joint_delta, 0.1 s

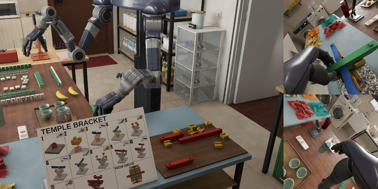R joints 12 45 4 104 7 -113 -11, 521 -280 319, 0 0 -100, 100 0 0, 96, tips 15 -12 123, 21 106 124, 4 106 125, -13 107 122, -28 104 102. L joints 40 36 -16 75 44 -79 -43, 573 342 158, 9 -12 -99, -91 39 -14, 13, tips 15 -34 124, 24 -62 125, 6 -62 125, -10 -43 56, -22 -41 51. Torso joints 686. Base. Camera 1340 1281 837, -67 -61 -42, -68 73 1

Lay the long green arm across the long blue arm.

L499500500496500503498487t502486496i499507497m499507498r500501500l500500500 B500500500
